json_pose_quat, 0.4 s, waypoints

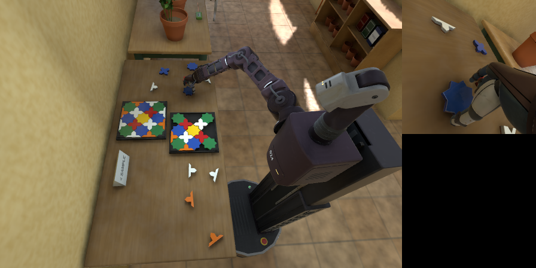R 342 -657 33, 0 0 -100, 56 -83 0, 49, tips 12 -3 104, 12 81 105, 5 36 62, -8 34 55, -18 33 50. Base. Camera 455 254 979, -12 -52 -85, -99 14 6
{"arm": {"position": [0.342, -0.657, 0.033], "rotation": [0.000, 0.956, 0.293, 0.000], "gripper": 0.049, "thumb": [0.012, -0.003, 0.104], "index": [0.012, 0.081, 0.105], "middle": [0.005, 0.036, 0.062], "ring": [-0.008, 0.034, 0.055], "little": [-0.018, 0.033, 0.050]}, "base": [0.000, 0.000, 0.000]}

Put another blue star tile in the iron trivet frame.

{"arm": {"position": [0.342, -0.660, 0.032], "rotation": [0.000, 0.959, 0.284, 0.000], "middle": [0.005, 0.037, 0.062], "ring": [-0.008, 0.034, 0.054]}}
